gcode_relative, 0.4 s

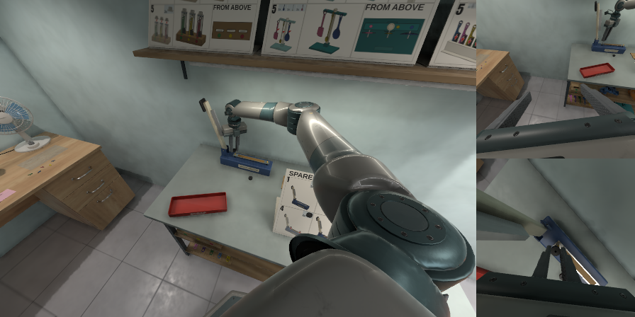R 723 -459 126, 3 1 -100, -28 -96 -1, 23. L 535 384 344, 57 -52 -64, -62 -78 9, 128. Base. Head -36 43. Camera 122 -49 732, 59 -43 -68, -59 -81 0

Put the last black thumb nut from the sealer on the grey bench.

T1 G91 G1 X-24.2 Y48.7 Z2.0 A-0.2 B0.4 C-37.9 S0.2
T2 G91 G1 X0.3 Y0.4 Z-0.3
